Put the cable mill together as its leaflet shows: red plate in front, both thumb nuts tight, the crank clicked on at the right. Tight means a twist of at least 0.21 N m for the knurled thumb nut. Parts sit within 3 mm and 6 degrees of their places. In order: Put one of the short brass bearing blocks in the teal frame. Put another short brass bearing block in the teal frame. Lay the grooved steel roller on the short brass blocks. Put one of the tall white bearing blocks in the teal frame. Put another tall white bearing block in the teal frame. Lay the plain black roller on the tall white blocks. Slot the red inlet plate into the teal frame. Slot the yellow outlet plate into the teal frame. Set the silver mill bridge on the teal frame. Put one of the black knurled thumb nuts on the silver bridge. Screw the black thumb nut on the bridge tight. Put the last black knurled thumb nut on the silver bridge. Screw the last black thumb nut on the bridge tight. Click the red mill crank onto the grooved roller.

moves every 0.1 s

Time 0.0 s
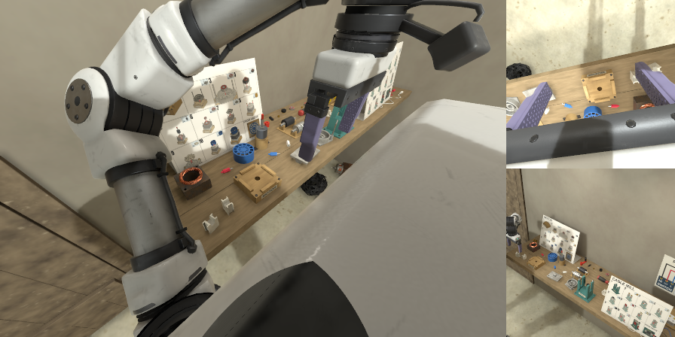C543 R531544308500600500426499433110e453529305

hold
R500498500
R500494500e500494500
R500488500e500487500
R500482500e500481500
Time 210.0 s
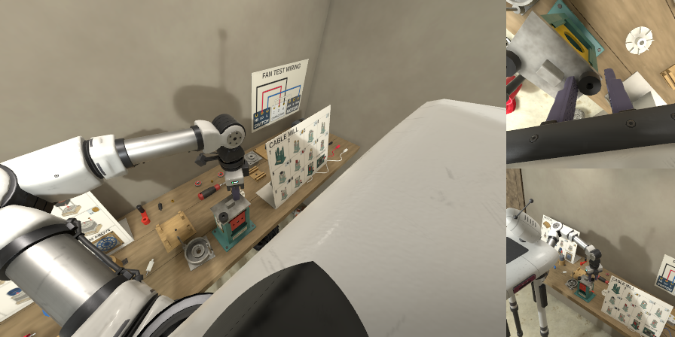C543 R486613334501600500472500596036e415548279

R500500499500486500500
hold
hold
hold
hold
R500500501500523500500e497512504
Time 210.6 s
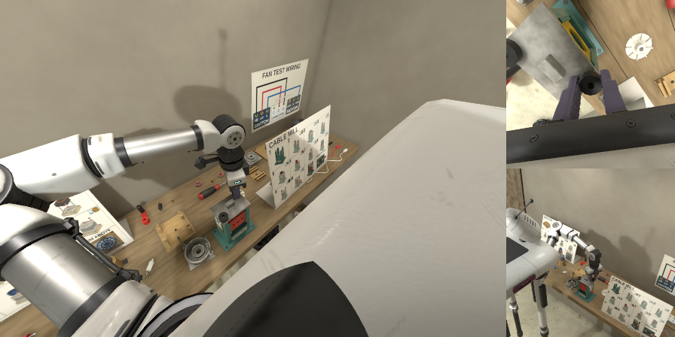C543 R486613333501600500469501595026e415547278

R500500500500546500500
R500500500500555500500
R500500500500556500500e496521506
R500500500500556500500
R500500500500556500500e498522507
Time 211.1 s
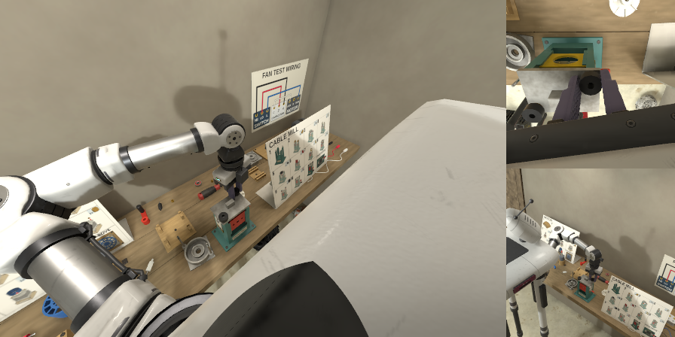C543 R486613333501600499565500576026e413557281

R500500499500556500500
R500500499499556500500
R500500499499556500500
R500500499500556500500e500518506
R499500499500556500500e501507503
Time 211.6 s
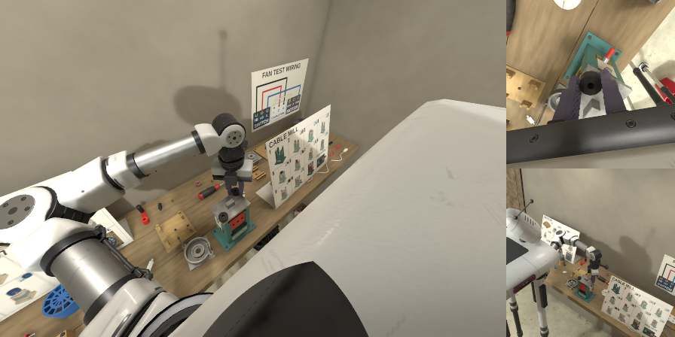C543 R486613333500600499599500483026e412567284

R499500499500556500500e500497499
R499500499500556500500
R499500499499556500500e501496500
R499500499499556500500
R499500499500556500500
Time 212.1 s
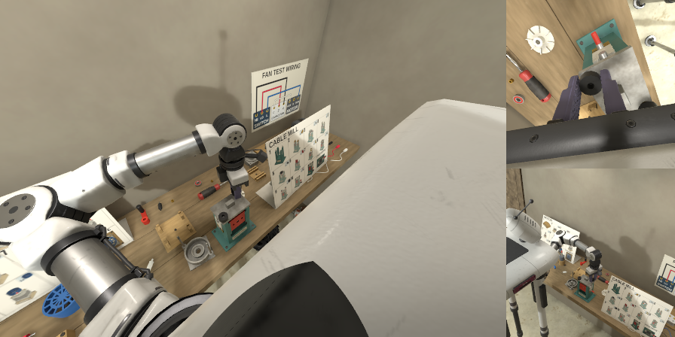C543 R486613333499600499536499407026e412567285

R498500499500556500500e500496498
R498500500500556500500
R498500500499556500500
R498500500500556501500e500497499
R499500500500556501500e500492498
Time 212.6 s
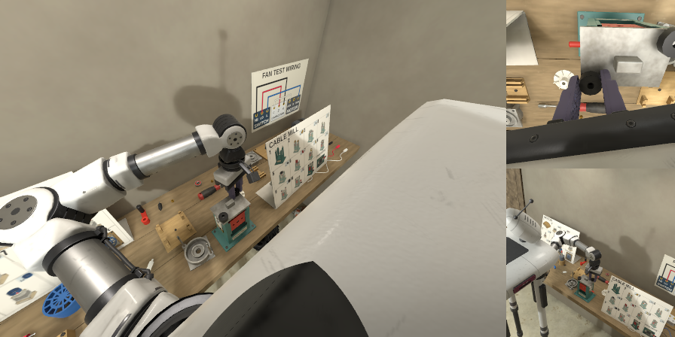C543 R486613333499600500438499422026e412568285

R499500500500556500500
R499500500500556500500e501500500
R499500501500553500500e500494498
R499500501500540500500
R499500501500527500500
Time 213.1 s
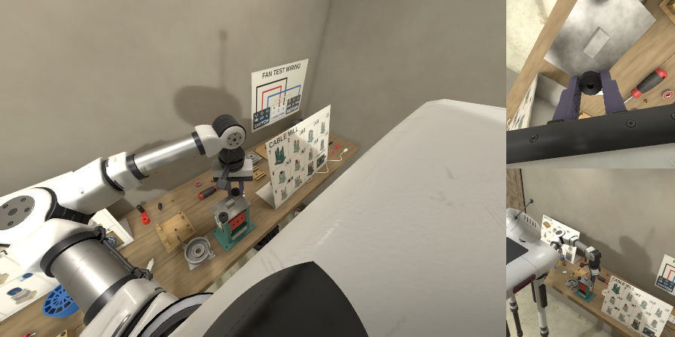C543 R486613333500600500400500498026e412567284

R499500501500520500500
R499500501500518500500
R499500501500518500500
R499500501500517500500
R499500501500511500500
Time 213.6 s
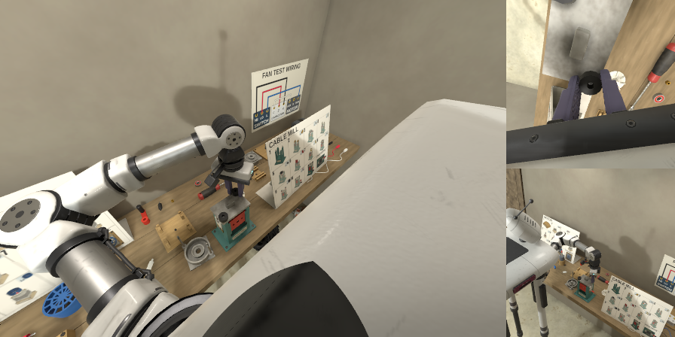C543 R486613333500600500404500529026e412570285

hold
hold
R500500500500500500500
hold
hold
hold
R500500500500500500510
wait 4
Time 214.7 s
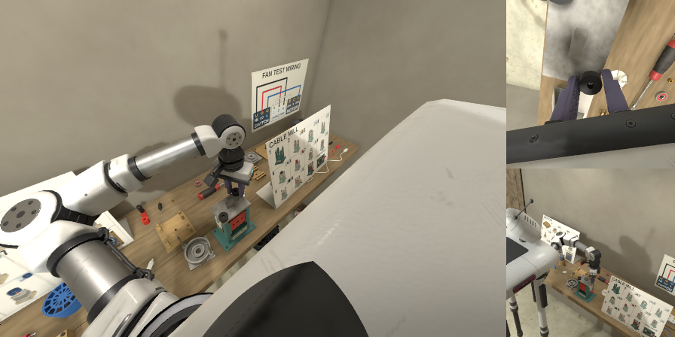C543 R486613333500600500405500531037e412570285

hold
R500499500500500500506
R499489500500497501500e502479497
R497476500500491502500e504463494
R490471500501481504500e503463490
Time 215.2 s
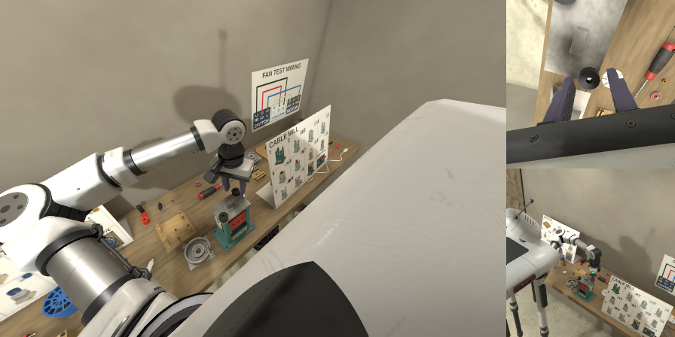C543 R485608333499600500403499525042e413562284

R481476500501472506500e501469486
R474485500502467506500
R471492499503466506500
R471498499504466507500
R472501499505466507500e497491486
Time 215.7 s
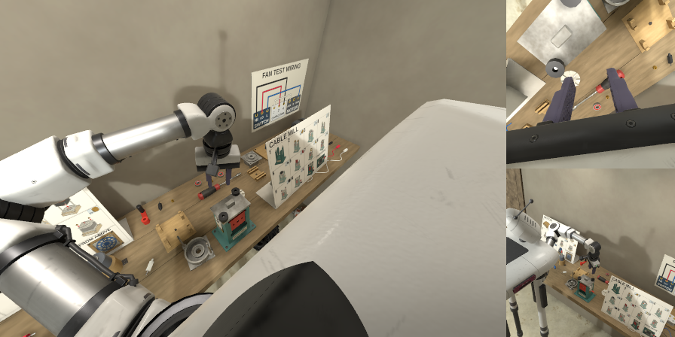C543 R472601333487599500406488467042e412549275

R474503499505466507500e497494488
R474504499506466507500
R475505499508466507500
R476505499509466507500
R477505500509466507500
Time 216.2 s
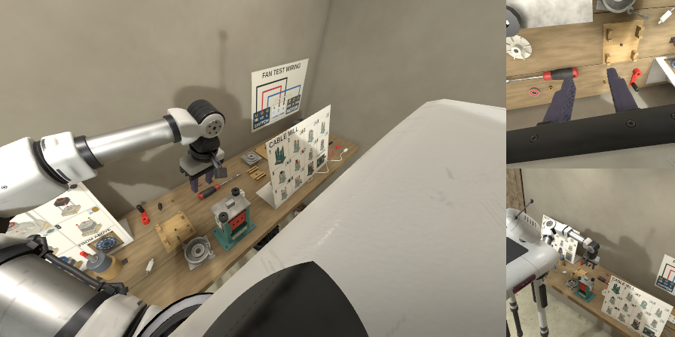C543 R459603332474597500446485417042e412544268

R478506500510467507500e499496493
R478506499511467507500e498499493
R478507499512467506500e497502494
R479506500513468507500e494509497
R480507499514468507500e495508497
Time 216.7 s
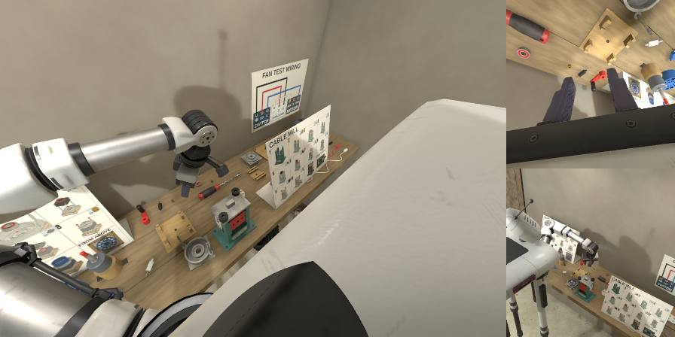C543 R447606332462592499506502400042e411544265

R480507499515468507500
R480507499515469507500
R480507499516469507500
R480508500517469506500
R480508500518470506500
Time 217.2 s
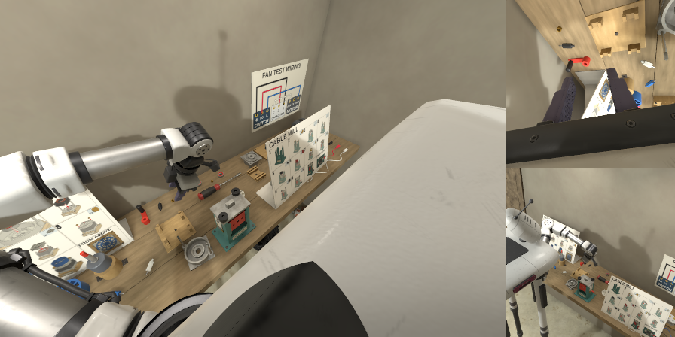C543 R436610331450587499557532424042e411544263

R480508499519471507500
R480508499519471507500
R480508499520471507500
R480508500521472507500
R481509499522473507500
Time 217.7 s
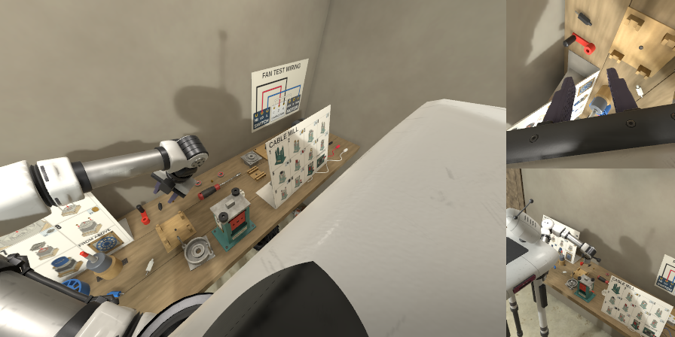C543 R425615331439579499578559479042e410545262

R481509499523473507500e495512499
R480510499523474507500
R480510500523474506500
R480510500524475506500e498506501
R480511499525476507500e497506499
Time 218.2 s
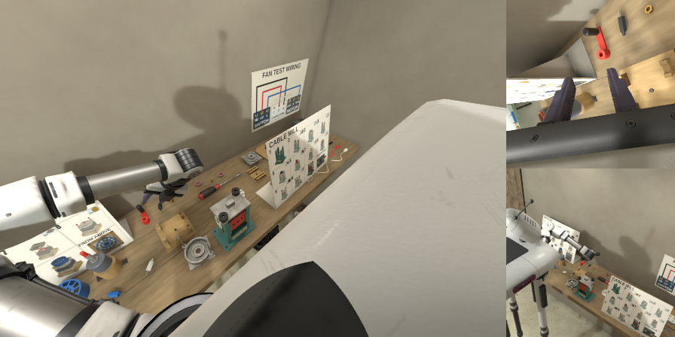C543 R415620330430571499564564543042e407550261

R480512499526477507500
R479513499526477507500
R479514499527477507500
R479516499527479507500e496515500
R479517500527480507500e500503504
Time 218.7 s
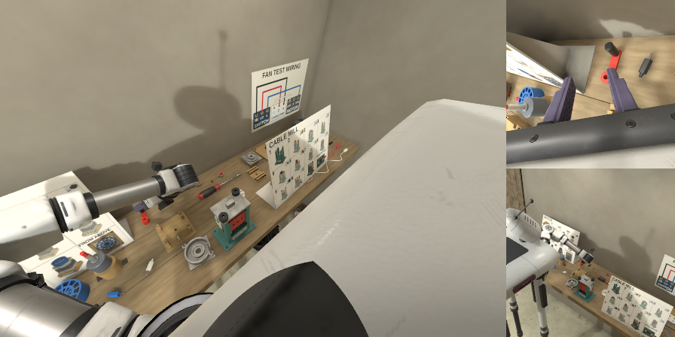C543 R403628329421561499528538589042e405559260

R480519500527481506500e499505503
R482521500526483506500e498513504
R487523499519487504500e500511508
R494522499512493502500e500510507
R499514500506497501500e500507505
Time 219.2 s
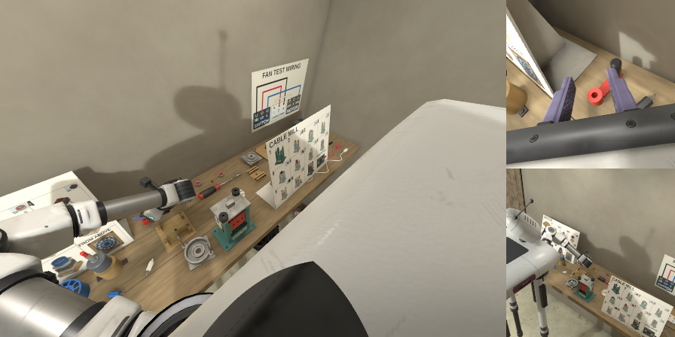C543 R395639329415553499500502600042e404563263

hold
hold
hold
R500508498500499500500
R499516496
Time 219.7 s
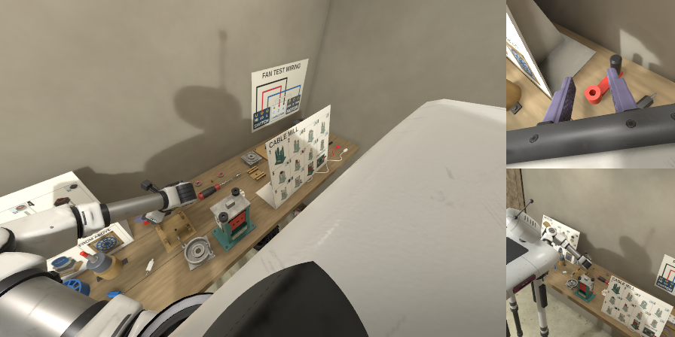C543 R396641329415553499498500600042e404565264

R499518497499499500500
R500515498
R501512499
R500509500
R500505500
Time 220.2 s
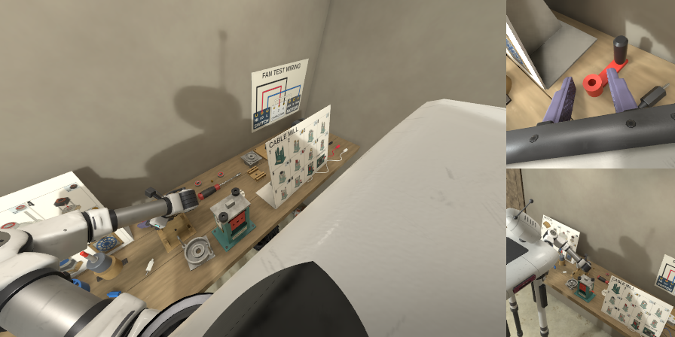C543 R395649328415553497497501600042e404570266

hold
hold
R500500500500500500473
hold
hold
hold
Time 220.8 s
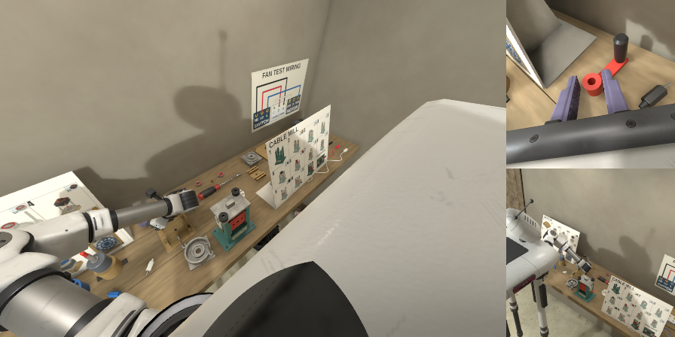C543 R395649328415553497497501600023e404570266

hold
hold
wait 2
R500483500
R500466501499500499500
R503455501496503491500
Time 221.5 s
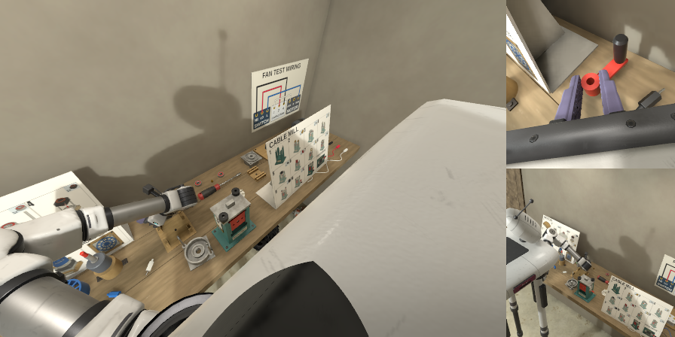C543 R396642328415553497497501600023e404566264

R508452500492506484500
R514452500490509480500
R520454501489511480500
R526457502489512480500
R532460502489513480500
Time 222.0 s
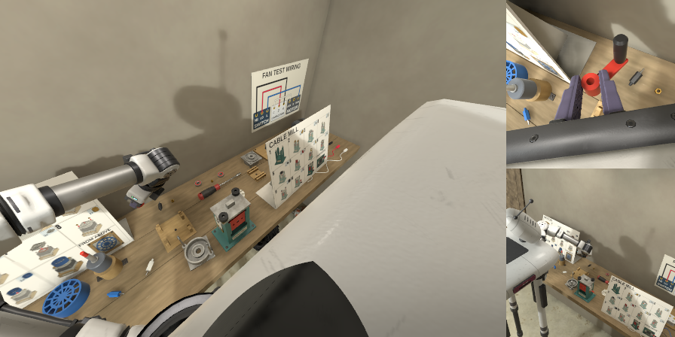C543 R404618329438578498517516597023e406549250

R537464503490515479500
R541467503491517479500
R544471503492518480500
R547474503493519480500
R550478503494520480500
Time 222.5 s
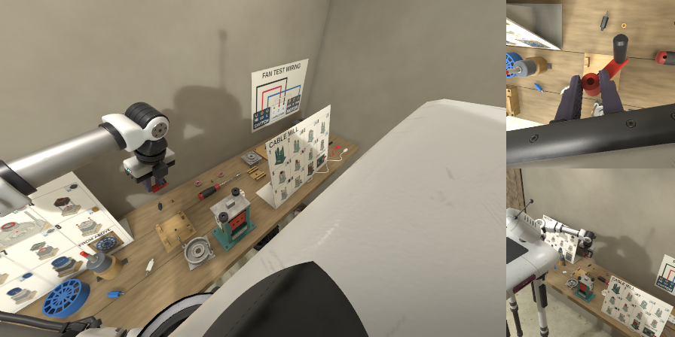C543 R427601330470596500553517583023e407546249

R551481503495521480500
R552484504496521481500
R553487504498522483500
R554490504499523490500e502510527
R554493504499523497500
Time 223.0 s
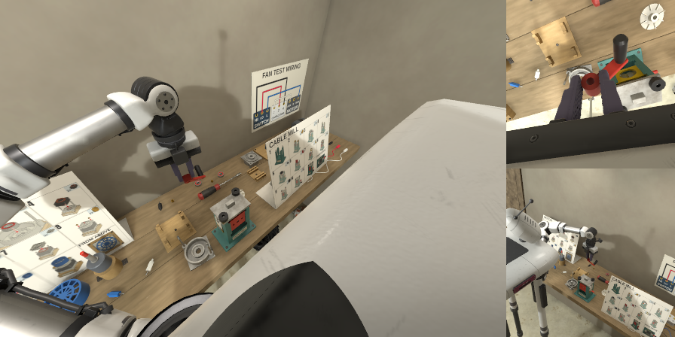C543 R454592332499600500584500554023e407551258

R552496505500523504500
R550498505501523510500
R547502504501522515500
R546506504500521519500
R544510505499520520500
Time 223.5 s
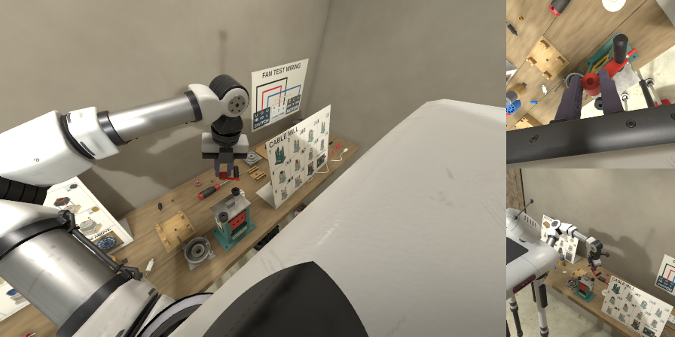C543 R480592335479598503597520516023e420540281

R543513505498520520500e546491555
R541518505497519520500e549506558
R538525505496517521500e555506553
R532532505495516521500e558505545
R526536504494515521500e559504537
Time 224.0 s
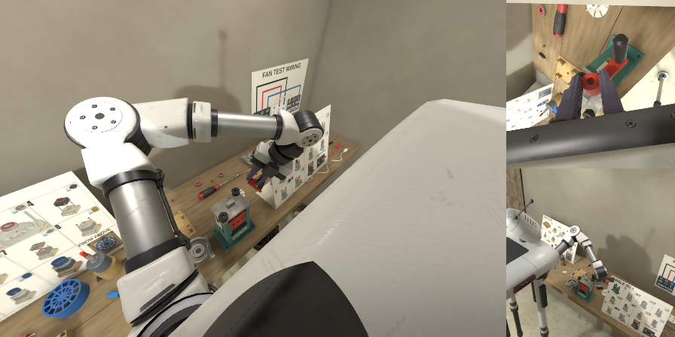C543 R500604338445583509581556482023e448540309

R516542503493514521500e555511532
R507545503493512522500
R498543502494510520500e540522522
R493538502494508517500e533519516
R490530501496506514500e527510510
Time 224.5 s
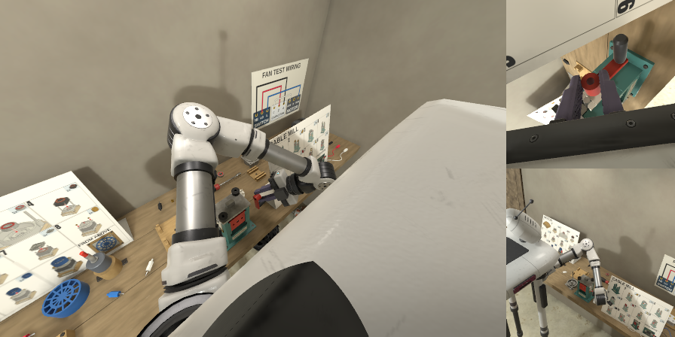C543 R503626340420559513549577459023e472549323

R491523501497504510500e523503505
R495512500498502505500e513498501
hold
hold
R500500500
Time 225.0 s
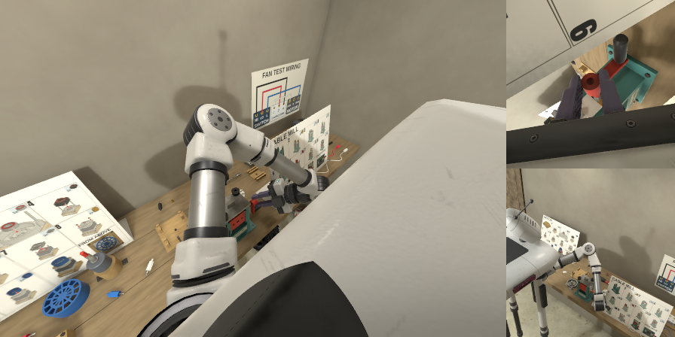C543 R501632340415551514541579455023e479549325

hold
R499500500501499500500
R498500499501498500500
R497500498
R497500497
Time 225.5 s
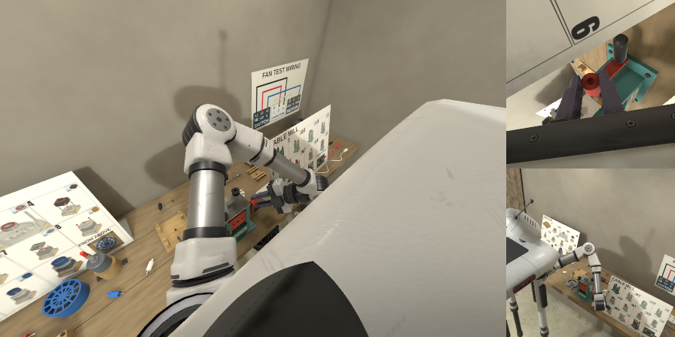C543 R500633340415551513541580456023e478549325

R496500496
R496500496
R496500496
R496500496
R496500496
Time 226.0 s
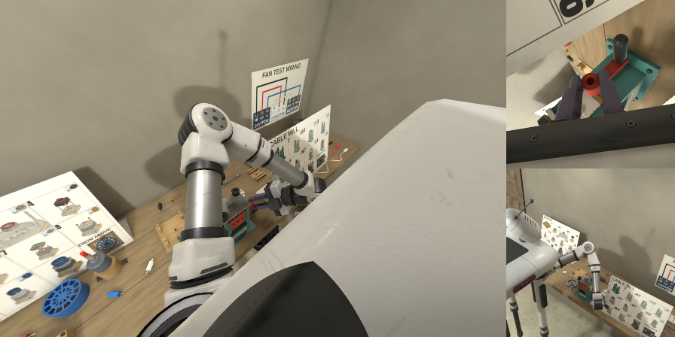C543 R498633337415551513541580456023e476548324

R496500496
R496500496
R495500496
R496500496
R496499496
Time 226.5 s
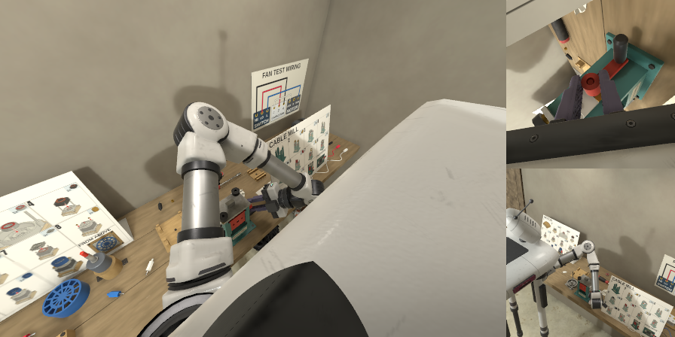C543 R495633335415551513541580456023e474548324

R496499496
R495500496
hold
hold
R500500500
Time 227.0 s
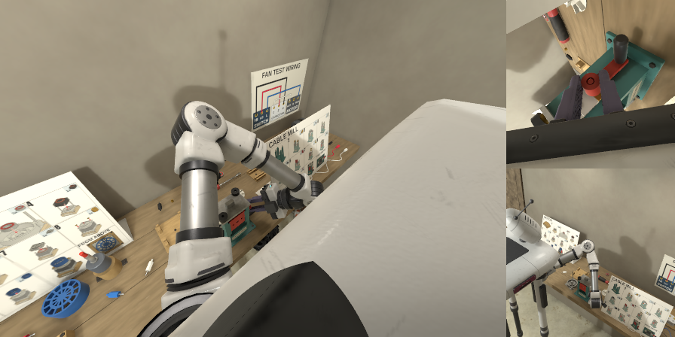C543 R495633335415551514541580456023e474547323

hold
hold
R499500499
R499500499500500500500
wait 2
R500500500
R501500502
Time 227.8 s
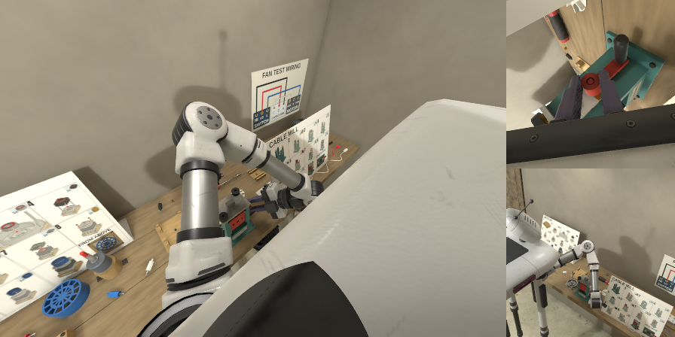C543 R495633335415551514541580456023e474547323

R504500503
R504500504
R503500502500500500500
hold
hold
R500500500
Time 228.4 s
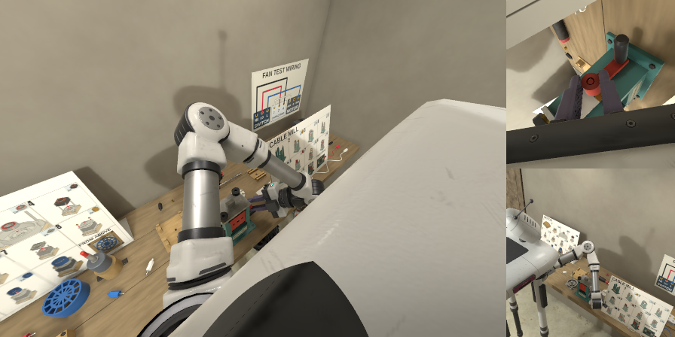C543 R496633336415551513541580456023e475548324

R499500499500500500515
R499500498500500500500
R499500499
R499500499
hold
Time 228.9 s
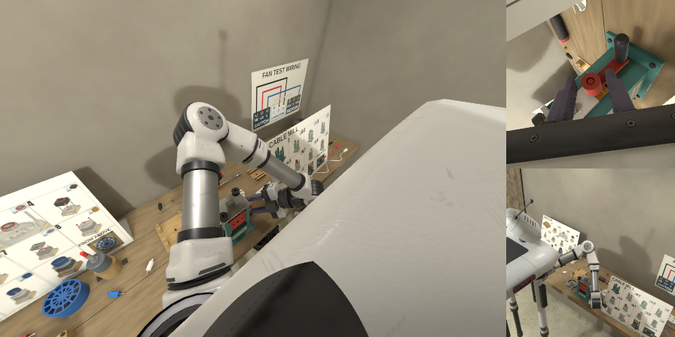C543 R495633335415551513541580456038e474548324

hold
R502499500
R512492499
R522483499500500499500
R525472504499500493500
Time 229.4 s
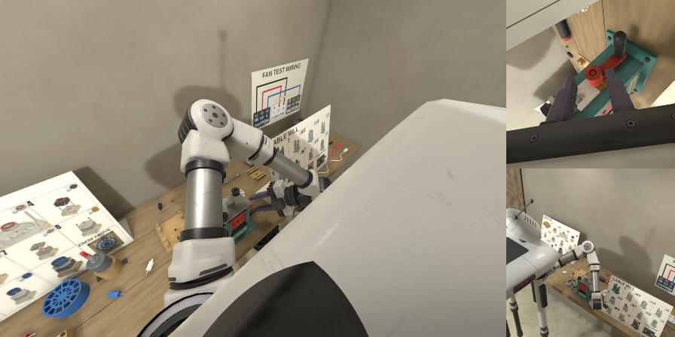C543 R501628335416552513542579456038e477546323

R523466510498500488500
R519466513498500487500
R516470512498500488500
R512476510498500490500
R509482508499500493500
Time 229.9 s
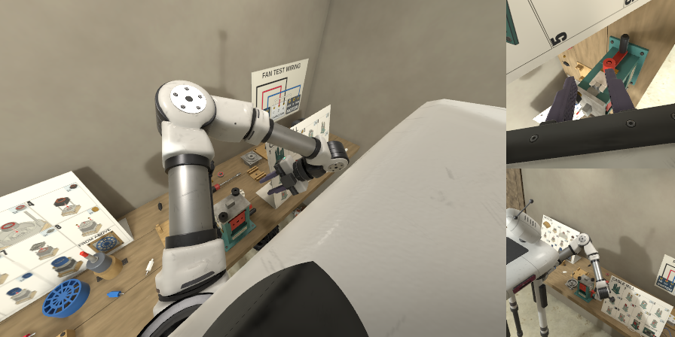C543 R510612341429570511558567454038e471536317

R505490504499500496500
hold
hold
hold
hold
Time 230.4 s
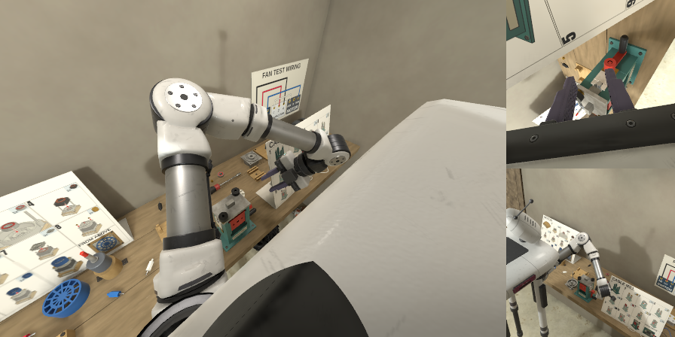C543 R511610342431571511560565453038e470535317

hold
hold
hold
hold
hold
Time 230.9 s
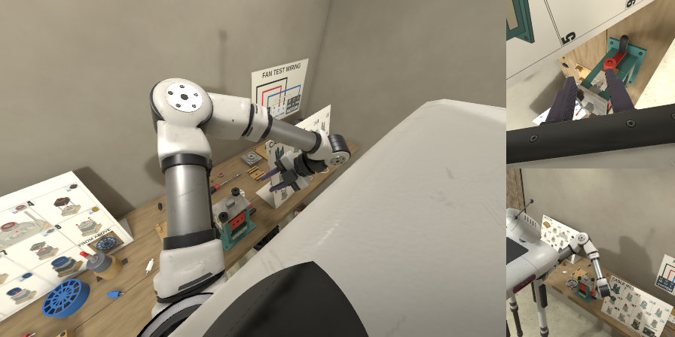C543 R511610342431571511560565453038e470535317

done
